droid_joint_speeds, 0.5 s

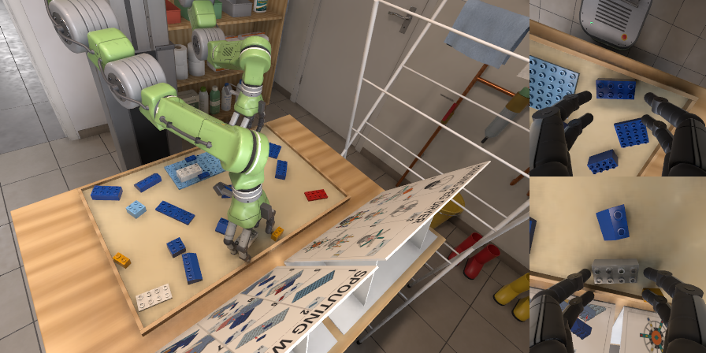R joints -14 42 14 41 149 103 52, 692 -39 876, 19 7 -98, -34 94 0, 74, tips 19 -46 147, 18 45 146, -18 44 147, -18 -45 147. L joints -6 -42 72 84 119 150 54, 376 164 894, 0 0 -100, -33 94 0, 74, tips 18 45 146, 18 -45 147, -18 -45 147, -18 45 146. Torso joints 724. Base. Camera 933 -294 1448, -48 51 -71, 61 78 15

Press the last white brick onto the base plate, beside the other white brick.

[0.01, 0.03, -0.03, -0.03, 0.02, -0.03, 0.00, 0.64, 0.000, 0.029, 0.001, 0.000, -0.030, 0.000, 0.000, -0.032, -0.001, 0.000, 0.032, -0.001, 0.00, 0.00, 0.00, 0.00, 0.00, 0.00, 0.00, 0.42, 0.000, 0.000, 0.000, 0.000, 0.000, 0.000, 0.000, 0.000, 0.000, 0.000, 0.000, 0.000, 0.000, 0.000, 0.000, 0.000]
